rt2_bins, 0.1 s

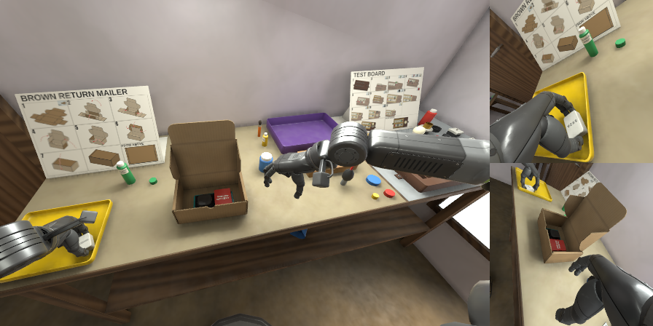R 422 -213 117, 0 0 -100, 71 70 0, 74, tips 15 2 124, 24 91 126, 6 91 125, -10 40 66, -22 39 59. L 427 353 22, 0 0 -100, -92 -40 0, 43, tips 15 -18 124, 24 -77 125, 7 -76 125, -10 -42 56, -22 -42 51. Base. Camera 115 -19 540, 70 -18 -69, -23 -97 2

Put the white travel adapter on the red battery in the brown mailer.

0 128 128 128 128 128 128 57 128 128 128 128 128 128 128 128 128 128 128 128 128 128 128 128 128 136 128 128 128 179 128 128 128 128 128 128 128 128 128 128 128 128 128 128 128 128 128 128
